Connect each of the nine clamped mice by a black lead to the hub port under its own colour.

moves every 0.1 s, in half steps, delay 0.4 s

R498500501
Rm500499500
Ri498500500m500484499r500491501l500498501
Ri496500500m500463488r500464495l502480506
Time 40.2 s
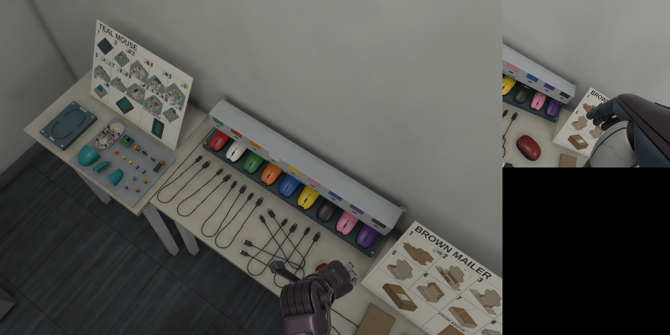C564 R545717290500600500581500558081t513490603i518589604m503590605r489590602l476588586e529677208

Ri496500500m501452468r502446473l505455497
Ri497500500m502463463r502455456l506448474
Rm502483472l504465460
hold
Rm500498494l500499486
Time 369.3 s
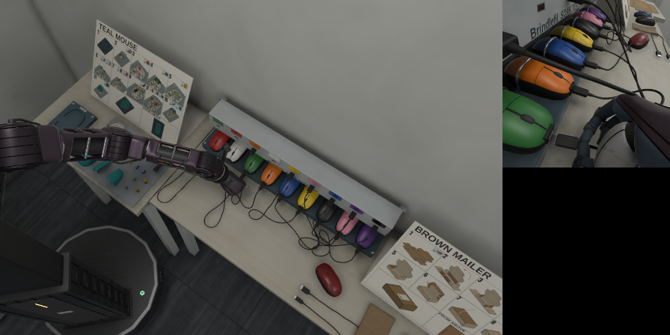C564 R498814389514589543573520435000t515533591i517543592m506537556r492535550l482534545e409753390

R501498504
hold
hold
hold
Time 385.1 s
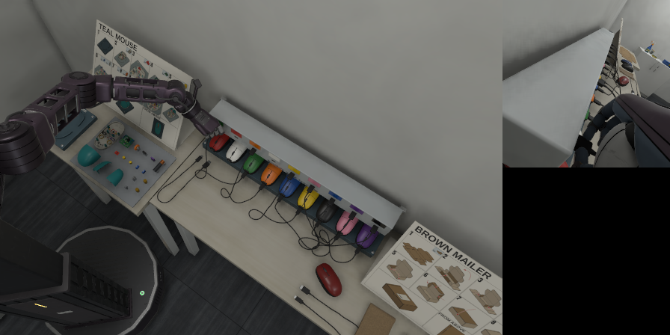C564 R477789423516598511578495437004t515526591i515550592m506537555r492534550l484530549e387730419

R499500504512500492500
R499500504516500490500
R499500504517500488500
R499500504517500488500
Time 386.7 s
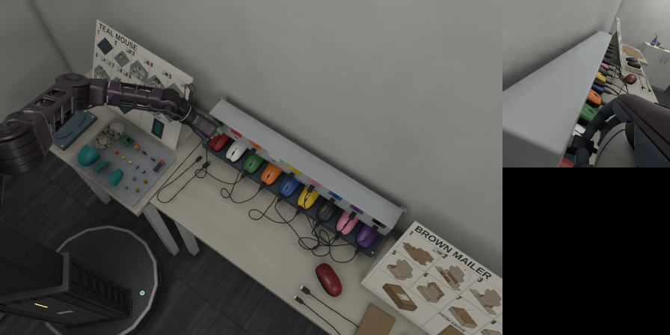C564 R477789424528592528577496436004t514526591i515550592m506537555r492534550l484530549e382732419

R505498513500502500500
hold
R503500508
hold
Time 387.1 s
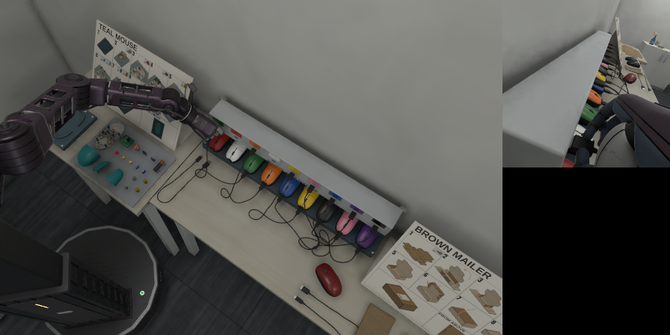C564 R478789424529592528576496435004t514527591i515550592m506537555r492534550l484530549e382732419

hold
R501500502t503513493i503487492l500499500
R497500499t499500500i500499500l500501500
Rt500498500i500502500l500501500
R497500497t500495500i500504500l501500500
R493496492t500492500i499509499m500500502r500500501l500500501
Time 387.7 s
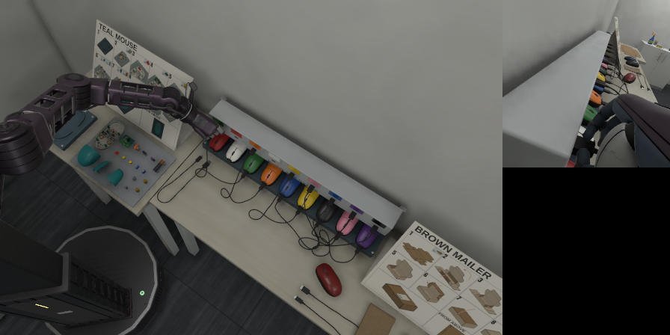C564 R478789425529592527575496434004t513527591i515550592m506537555r492534550l484530549e383731419

R488492483t501493500m500500505r500500503l500501500
R485482480t501497500i499505500m500500505l499502501
R481474477498502501500t502501500i500501500m500500505r500499503l500502501
R469472473497506503500t501502500r500500502l500501500
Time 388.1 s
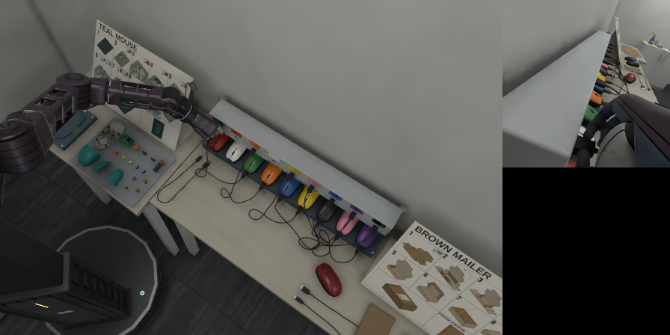C564 R478789425529592528576496435007t512524591i515552592m506537555r492534550l483530549e382731419

R451480464496510506500m500500502r500500502l500501500
R430502452493516511500e455480510
R419528446492522513500r500500501e460468514
R426562452491526516500r500500501e486472514
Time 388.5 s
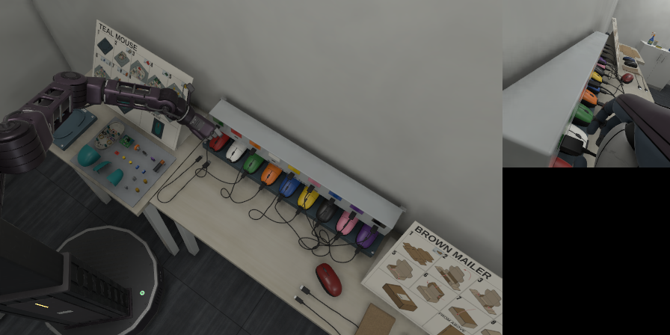C564 R476787422529592527575496434017t513519591i514559592m506536560r492533553l482531550e380730419

R444586467491526516500e506500500
R460604476491526516500e520534485
R470604481491524516500
R481592488494520513500
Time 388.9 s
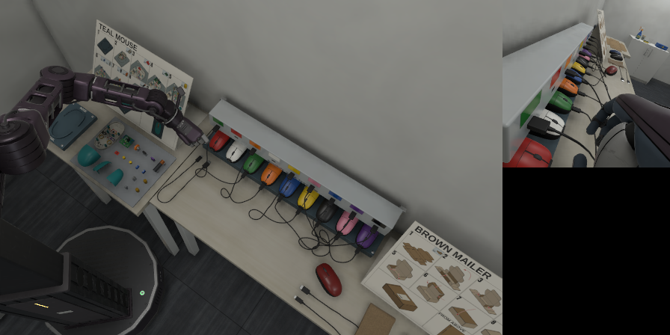C564 R464787414526594521569498428015t514520591i514559592m506536562r492533554l482532550e372726421

R492576494497512510500
R500558500499506504500
R505542502
R503522503
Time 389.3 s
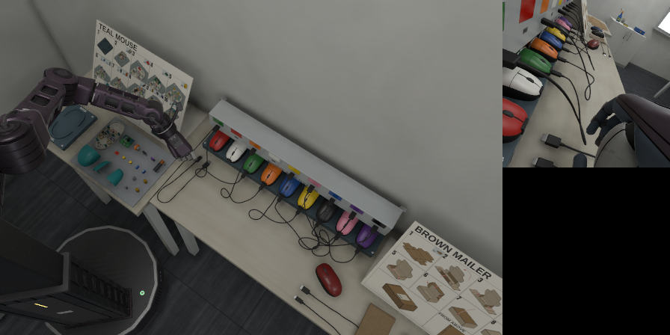C564 R456804408519598512556499417015t514520591i514559592m506536562r492533555l482532550e373730419

R502508499500500500500
hold
hold
hold
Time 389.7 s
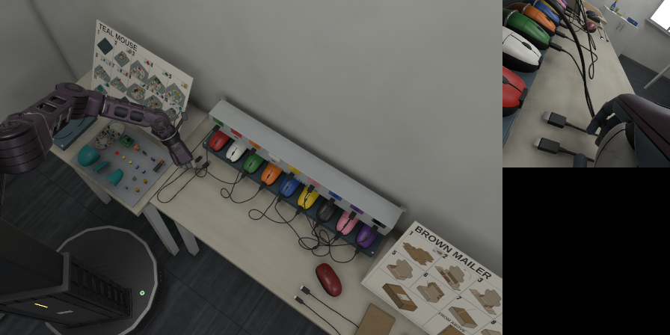C564 R455817408515598509552500414015t514520591i514559592m506536562r492533555l482532550e378738414

R505510507500502500500t501505500i501495500
R510522511500504500500
R510530511i500495500
R506528504i500496500
R500518500
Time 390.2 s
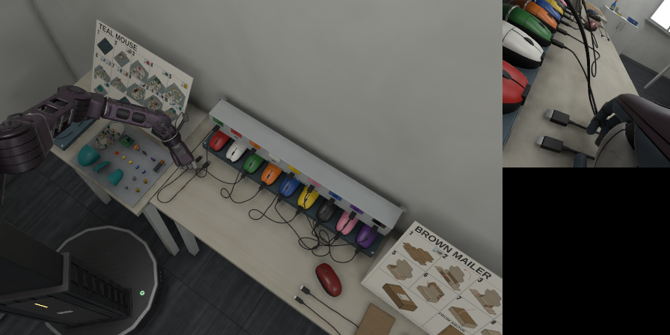C564 R455818408515598509551500414015t514520591i514559592m506536562r492533555l482532550e379739414

Rt500501500
Rt499499499i500498499
Rt500502498i501495498m500500499r500501499l500501499
Rm500500497r500500497l501500498
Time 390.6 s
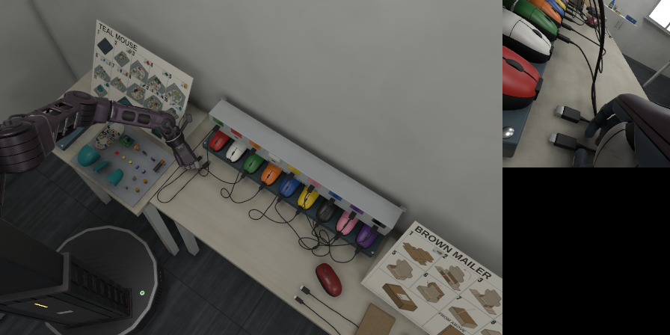C564 R457823410515598509550500413007t515525591i515554592m506536562r492533555l482532550e383742411

hold
Rt500503501i500497501m500500502r500500502l500500501
Ri500497502
Rt500503502
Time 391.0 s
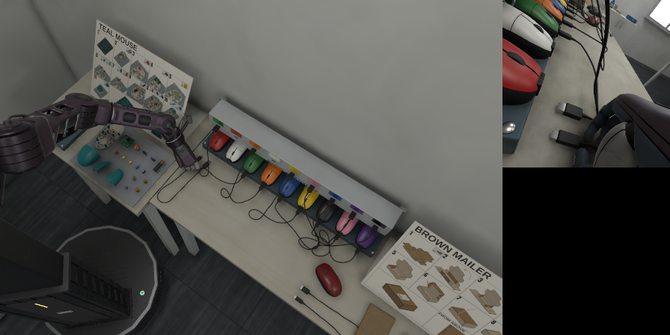C564 R457824410515598509550500413005t515526590i515551591m506536562r492533555l482533550e384743410

Rt500504501i501496500
Rt500504500i501495499
R498500501504500494500t500504500
R497500499511500483500t499504500i500495499
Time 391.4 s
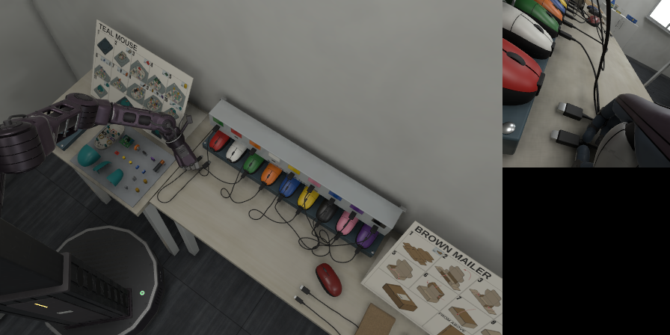C564 R457824410515598509550500413000t515529590i516546591m506536562r492534555l482533549e384743410

R497500499516500473500t500500499i500499499
R497502499518500468500t500503498i501496498m500500499r500500499l500500499e460520482
R497502499516500473500t500505497i501494496m500500497r500500497l500500498
hold
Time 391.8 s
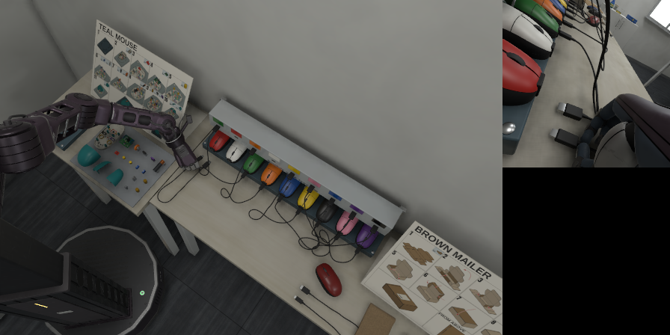C564 R457824410516598509550500413000t515532591i516543592m506536563r492534556l482533550e383743410

Ri501495497m500500497l501500498
Rt500504499i501497498m500500497r500500498l501500498
Rr500500498
hold
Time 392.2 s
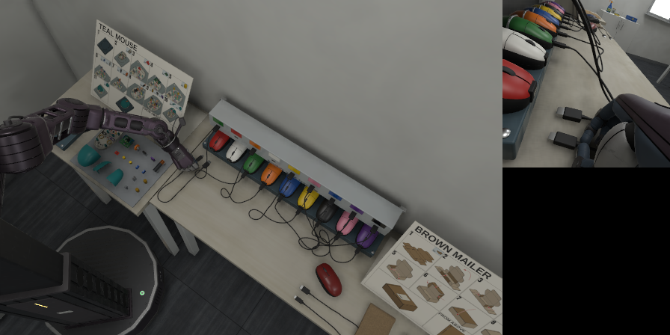C564 R458824410533592519550500413000t515532591i516542592m506536562r492534555l482533549e376746408

Rr499501499l500501499
R499500498
R501500497499500498500
hold
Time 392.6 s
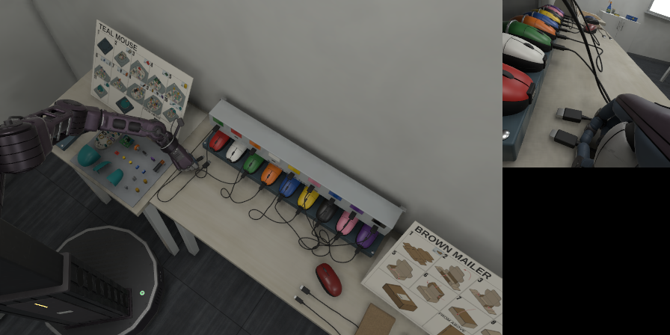C564 R458824410535591521550501413000t515532591i517543592m506536558r492534552l483533547e376746407

hold
Rt500504498i500496497
Rm500501499r500500499
Rt500505498i501495497l500500499
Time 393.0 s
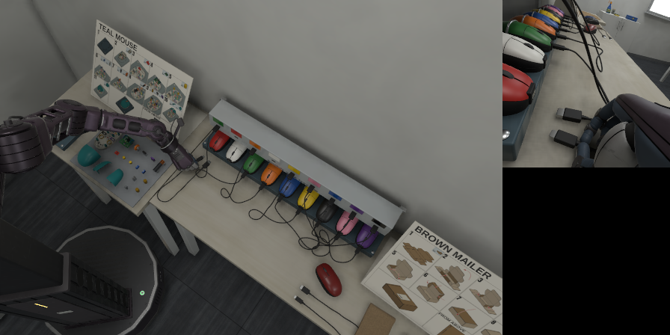C564 R458824410535591521550500413000t515532591i517543592m506536557r491534551l482534546e376747407

R496488495m500501498r500501498
R495474491t500505498
R491456480t500503498i500496498e483460536
R487444469m500499501r500500501e489436553
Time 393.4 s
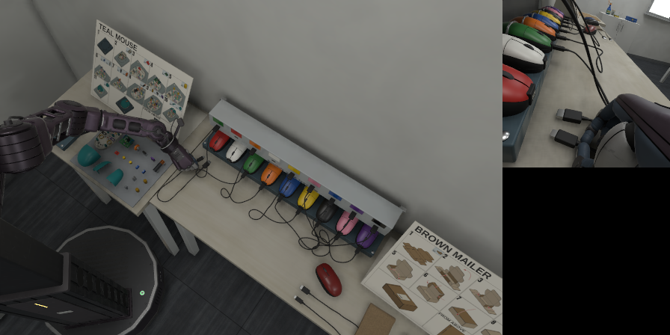C564 R458824410535591520550500413000t515532591i516543592m506537557r491534551l482534546e376747407

R496440457503494501500l500500501e503424558
R509438446503488501500e508444542
R531446438504484501500t500504498e506494506
R550454436504478501500e503546467
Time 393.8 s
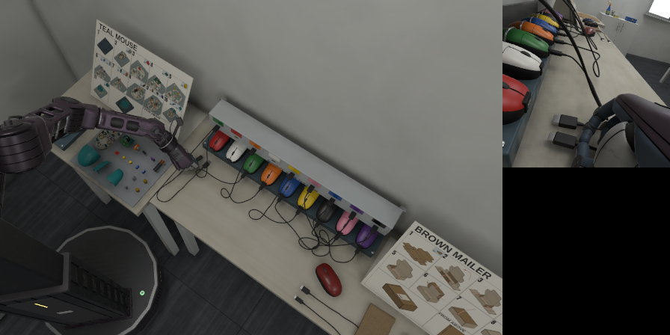C564 R457820408535591521550500413000t516532591i517543592m506538555r491535549l482534545e373744410

R566474445507472502500e517578439
R578496456509470501500
R575520474506476500500
R563534497504486501500
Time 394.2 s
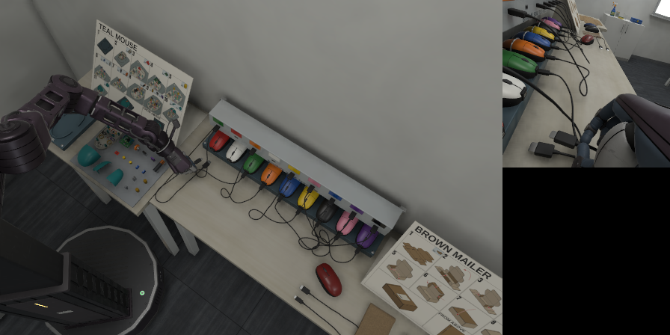C564 R459809399533591524555502416000t515532591i516543592m506537556r491535550l482534546e374734417

R544538516t500505498i501496497
R530534525502498499500i501495497m500500499r500500499l501500499
R520526527t500506497
R515518524t499504498i499496498
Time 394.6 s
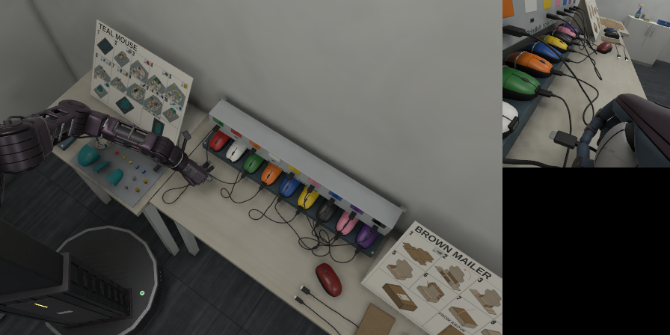C564 R472807391528590533568506427000t515532591i516543592m506537557r491535550l482534546e380748406

R511512519
R506506511m500500501r500500501l500500501
hold
hold
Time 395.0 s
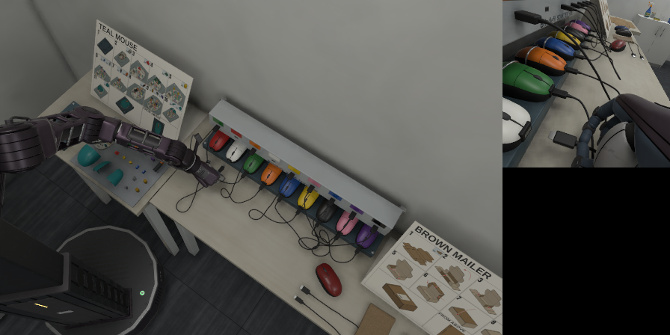C564 R479814395527590535570507429000t516532591i518542592m506537556r492535550l482534545e388749404

hold
hold
hold
R497498499
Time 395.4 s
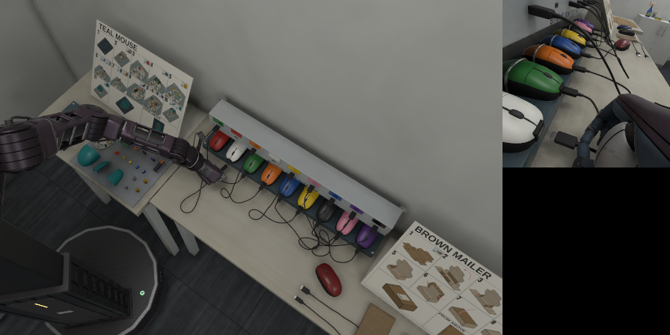C564 R481816398527590535570507429000t515532591i516543592m506536556r492535550l482534546e391748404

hold
hold
R498498501
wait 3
R504498499513490502500
R509496501525480504500
R510496503522480503500
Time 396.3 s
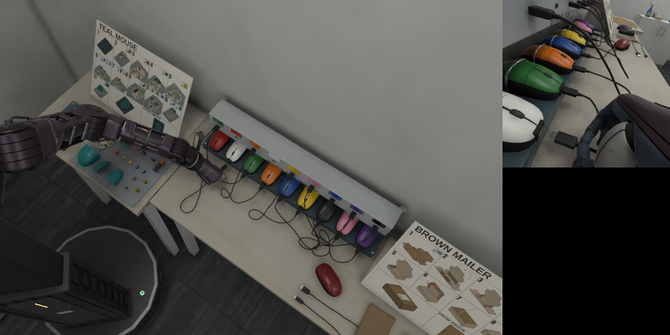C564 R481815398527590535570507429000t515532591i516543592m506536556r492535551l482534546e390748404

R506496504
R502498506
R502498506502498499500
R503498508
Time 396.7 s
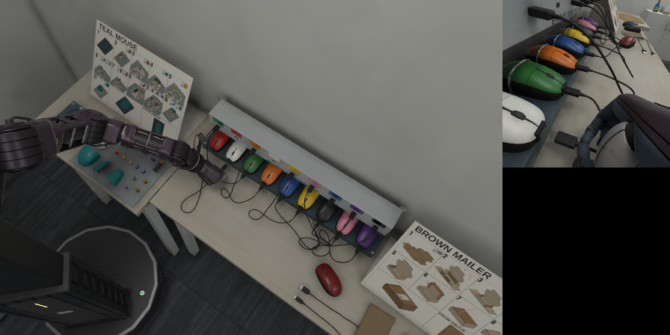C564 R482815398524587542573512433000t515532591i516543592m506536556r492535551l482534546e390751400

R502500506
hold
hold
R501498502
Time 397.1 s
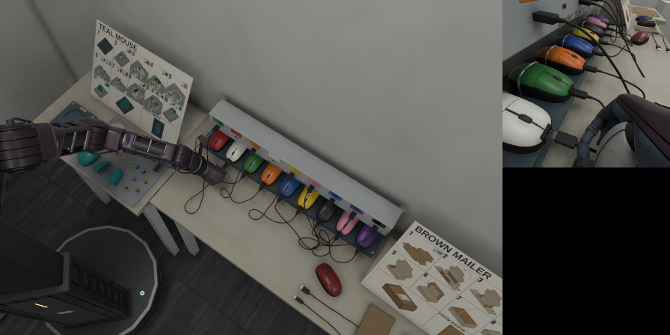C564 R483815399521585548577516438000t515532591i516543592m506536556r492535551l482534546e391754397

Ri501496497
hold
Rt500505497i501495497m500501499r500500499l500500499
R497498499r500500498
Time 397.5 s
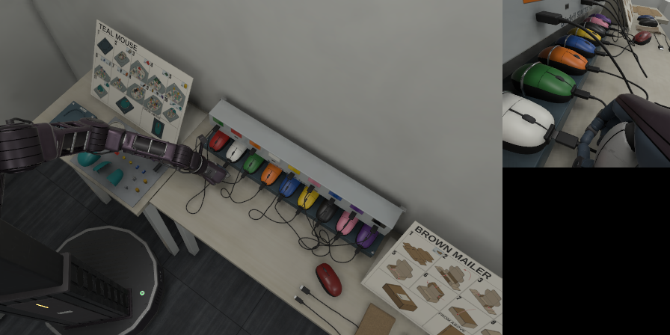C564 R483815400521585549577516438000t515532591i516543592m506536556r492535551l482534546e391754397

R494500496m500501498l500501498
R492500494
hold
R496498501t500503498i501496498m500500501l501500500
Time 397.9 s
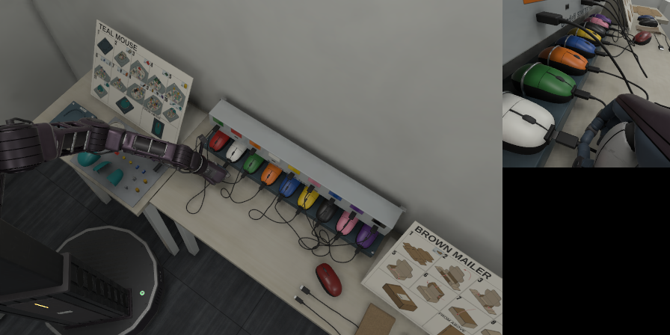C564 R483815400521585549577516438000t515532591i516543592m506537556r492535550l482534546e391754397

R499500504r500500501l501499501
R502500506m499499502
R504500505t500504498r500500502l500499502
hold
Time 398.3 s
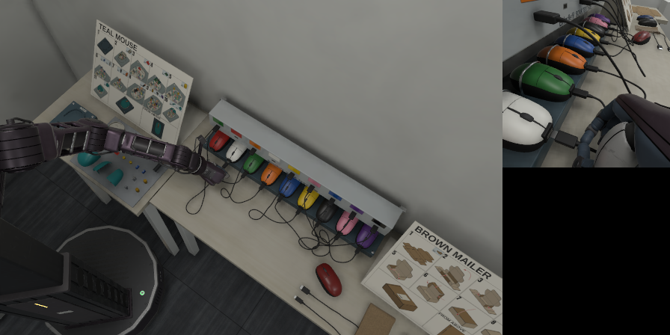C564 R482815399521585549577516438000t515532591i516543592m506538555r492535549l482535544e390754397

Rm500500501
hold
hold
Rt500505498i500496497m500500499r500500499l500500499
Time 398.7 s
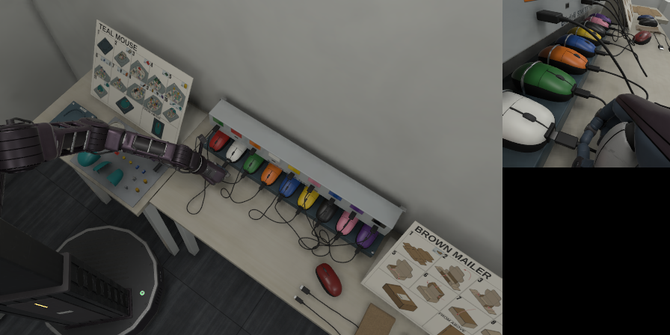C564 R483815400521585549577516438000t515531591i516542592m505537556r492535550l482534545e391754397

Ri500495497l500501499
Rt500506497i501495497m500500498r500501498l500501498
hold
Rm500501498
Rr500500499
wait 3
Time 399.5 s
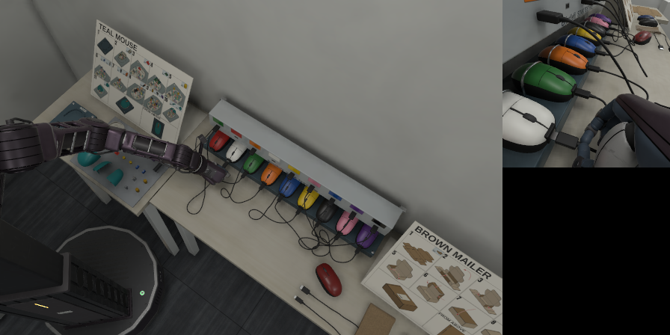C564 R483815400521585549577516438000t515532591i516543592m505537555r492536549l482535544e391754397

R497498499
R495500493
hold
R499502496t500505498
R502500499t500504498i500497498m500499501r500500501
R503500501m500499502l501500501
R504498505r500499502
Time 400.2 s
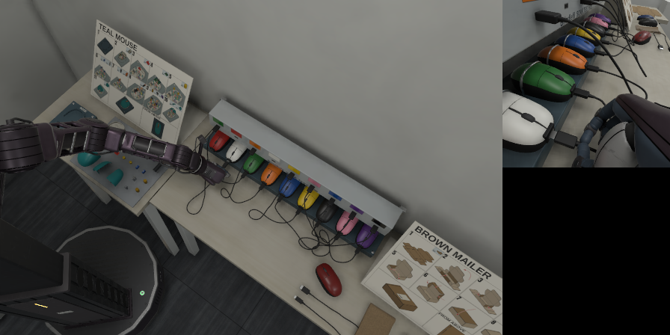C564 R483815399521585549577516438000t515532591i517543592m505538554r492536548l482535544e391754397

R502498506m500500502l501499502
R502498506
hold
Ri501496498
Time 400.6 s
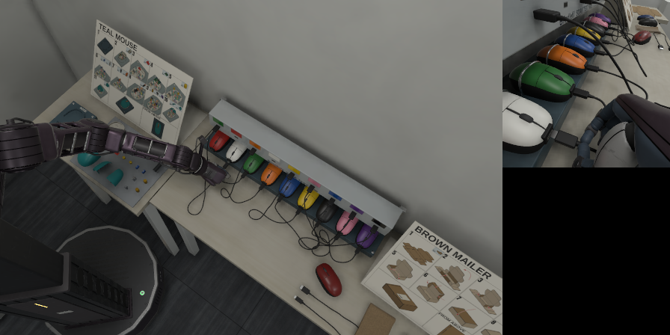C564 R483815399521585549577516438000t515532591i516543592m505537555r492535549l482534544e391754397

hold
Rt500504498i501495497l500500499
R499500504503500497500t501505498m500500499r500501499l500501499
R499500504508496493500m500500498r500501498
R500500506515496488500l500501499
R503498508521500486500
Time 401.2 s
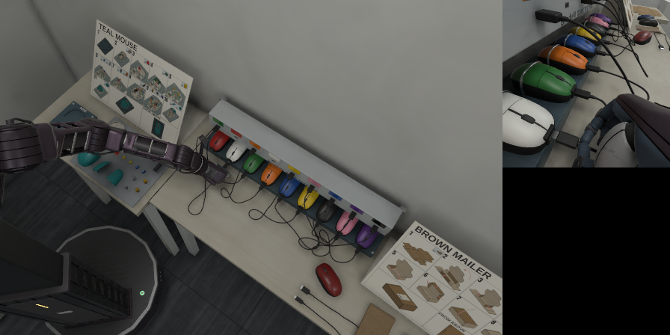C564 R483815400521585549577516438000t515532591i516543592m505537557r492535551l482534546e392754397

R504500511521504486500l500500499
R505500513521506486500
R504500518516506490500
R506500517513504493500m500500499
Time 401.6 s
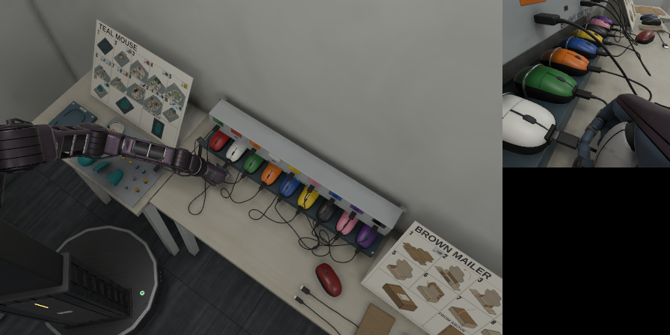C564 R483815400524581554579516441000t515532591i516543592m505537555r492535549l482535545e390756394

R507498519505504496500
R508500516
R505498515
R505500515502500499500
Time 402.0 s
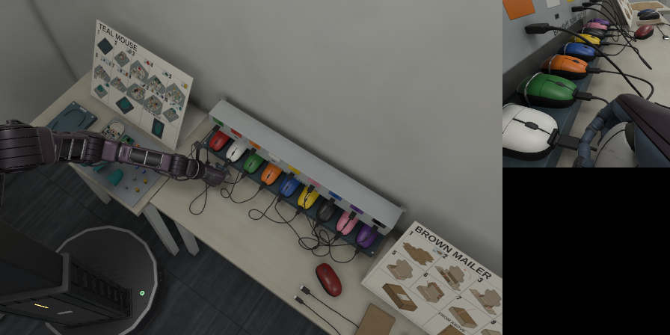C564 R484815401532572562578518440000t515532590i516543591m505537555r492535549l482534544e388758391

hold
hold
hold
R503500508t500503499i500496499m500500501
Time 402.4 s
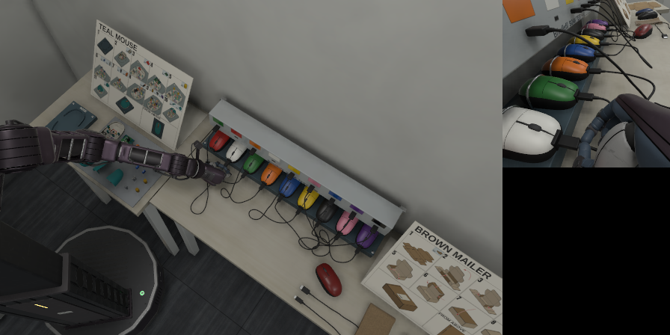C564 R484815402533571562577518439000t515532590i516543591m505537554r492535549l482534544e388758391

R498498501t500497500i500504500m500499503r500500502l501499502
Rt500491501i499512501m500500506r500500504l501499505
R498498501t500488502i498515501m500500504r500499503l500500504
R495494498m500500503r500498504l500500503
R491484493t500491502i499506500m500500504
R486468486t500498499r500499503l500500501
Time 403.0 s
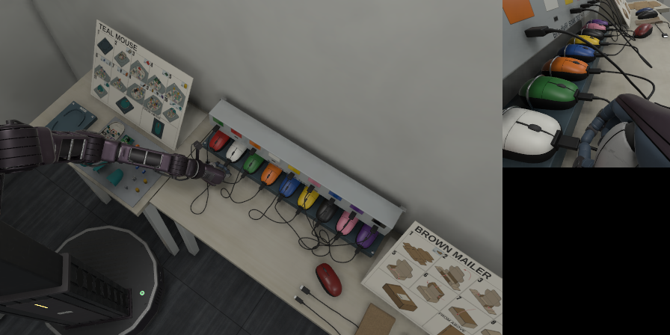C564 R484815402534570563577518439000t514532590i516544591m505537555r492535549l482534544e388758390

R478454478496498501500t500500499l500500501
R458448464485488501500
R434452457473476503500l500499501e440506493
R412462474465468504500e430492512
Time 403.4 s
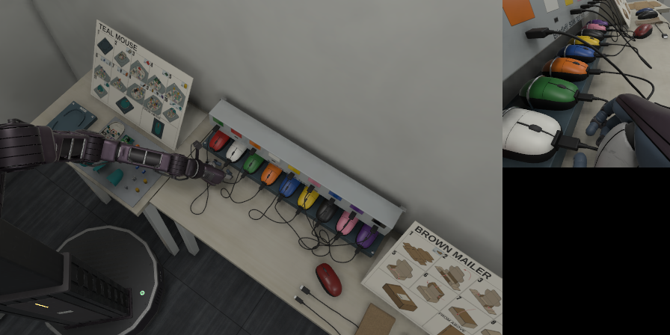C564 R484814402533570563577518439014t514520592i514558592m505536560r492534554l482534549e387759391

R400476505461464503500e426468543
R406498539459464504500e435450561
R419518560459464504500e452442568
R447536565463466504500e481448562
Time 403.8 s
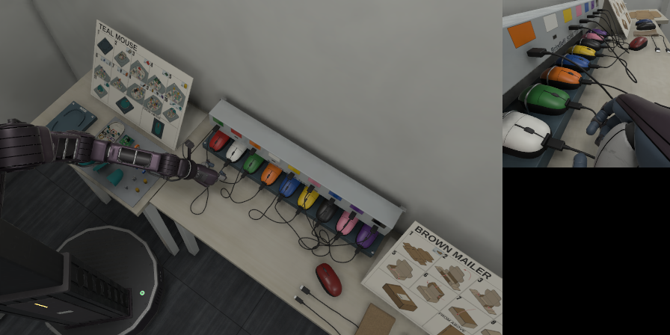C564 R477806396529576559581514443014t514521591i514559592m505537563r492533555l482533550e379759390

R472548561467470503500e508458552
R506548540480482503500e538474535
R531542521490492501500e557488523
R547534501e563504505
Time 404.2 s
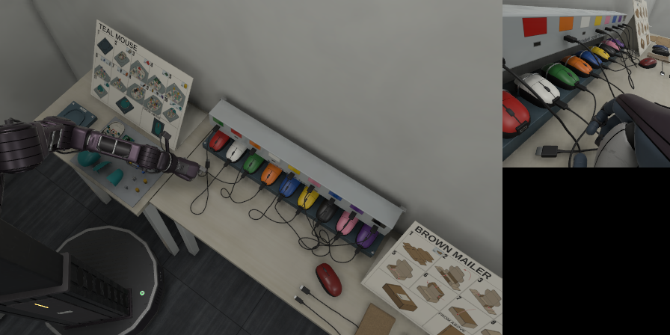C564 R460804399515589542592503461014t514520591i514559592m505537563r492533555l482533550e366752399

R550526491
R545516484
R536508483
R521504488
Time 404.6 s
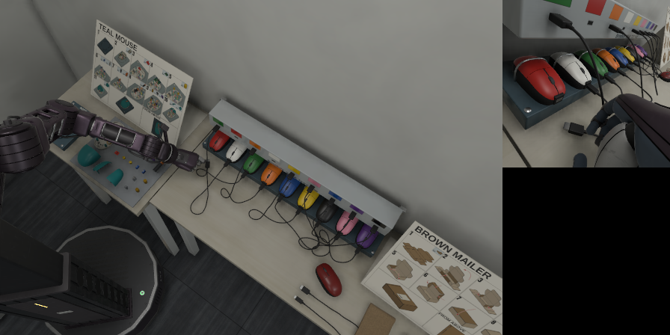C564 R458813408508595530596500474014t514520591i514559592m505537563r492533555l482533550e371746407

hold
hold
hold
R499506504500496500500
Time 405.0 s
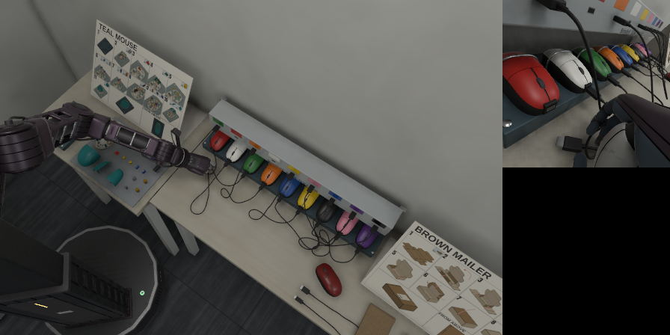C564 R467817406508595530596500474014t514520591i514559592m505537563r492533555l482533550e380748405

R501514508500490500500
R501520510500488500500
R501522508500490500500
R499520504500494500500i500499500
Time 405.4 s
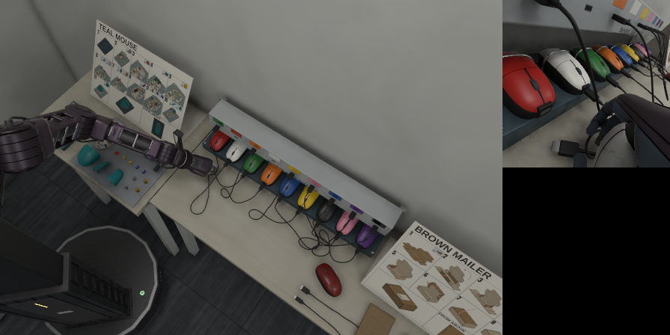C564 R468818405508595530596500474014t514520591i514559592m505537563r492533555l482533550e382749405

R499518503
R498512501
hold
hold
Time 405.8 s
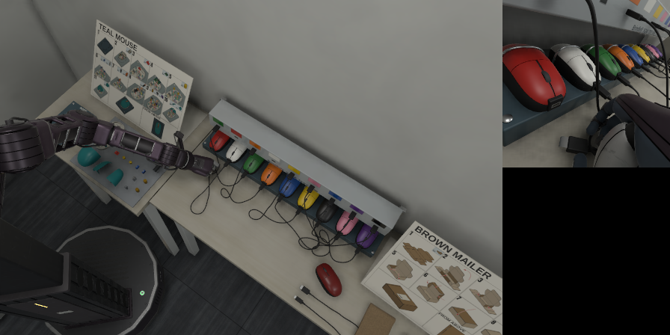C564 R469822407506595530598500480014t514520591i514559592m505537563r492533555l482533550e383751402

hold
Rt500505500i500495500
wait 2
Ri500495500
Rt500502500
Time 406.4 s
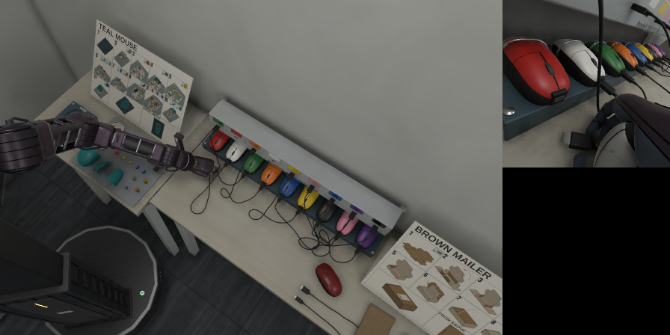C564 R469824407506595530598500481014t514521591i514557591m505537563r492533555l482533550e383753400

Rt500502498i501496498m500500499
Rt502514493i503486492m500500498r500501498l500500498
Rt503523486i505479485m500500497r500500497l501500498
Rt503524485i505478484m500500497
